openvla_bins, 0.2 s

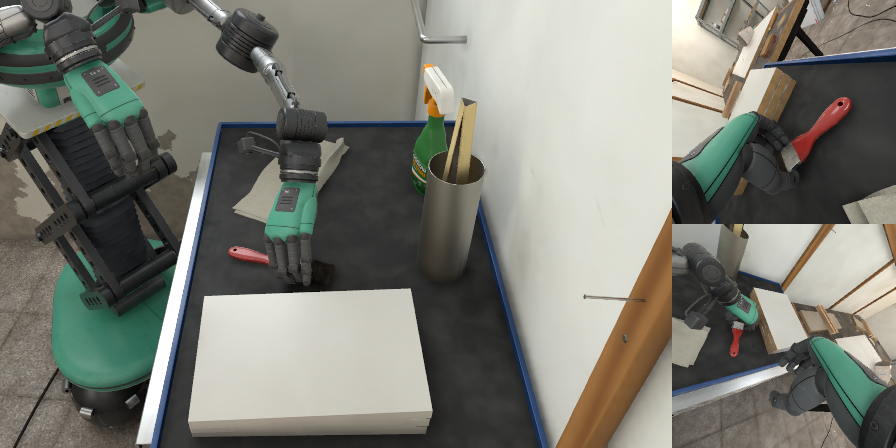R -286 -99 910, 0 73 68, 72 47 -51, 40, tips 15 19 124, 21 75 126, 4 75 125, -13 75 121, -28 77 109. L -62 66 1019, 23 80 55, 40 -60 70, 41, tips 14 -14 124, 21 -72 126, 4 -68 126, -12 -70 122, -28 -90 109. Camera 761, 0 -73 -68

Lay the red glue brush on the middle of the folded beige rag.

128 128 128 128 128 128 108 128 128 128 128 128 128 128 128 128 128 128 128 128 128 128 128 128 128 128 128 128 62 128 129 128 128 131 128 128 129 128 128 131 128 128 128 128
